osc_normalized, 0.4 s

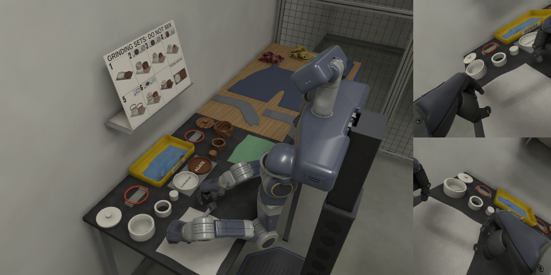R 352 186 88, 2 17 -98, 100 -1 2, 19, tips 15 23 124, 15 70 125, 7 43 74, -10 40 66, -21 39 60. L 352 366 85, 3 -18 -98, -100 0 -3, 20, tips 15 -23 124, 15 -70 125, 7 -44 74, -10 -40 66, -21 -39 60. Base. Camera -92 982 1170, 38 -68 -63, -87 -49 1

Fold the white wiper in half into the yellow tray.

[-0.145, 0.095, -0.191, 0.000, 0.000, 0.000, 0.60, 0.000, 0.000, 0.000, 0.000, 0.000, 0.000, 0.000, 0.000, 0.000, 0.000, 0.000, 0.000, 0.000, 0.000, 0.000, -0.140, 0.097, -0.188, 0.000, 0.012, -0.001, 0.59, 0.000, 0.000, 0.000, 0.000, 0.000, 0.000, 0.000, 0.000, 0.000, 0.000, 0.000, 0.000, 0.000, 0.000, 0.000, 0.000, 0.000, 0.000]
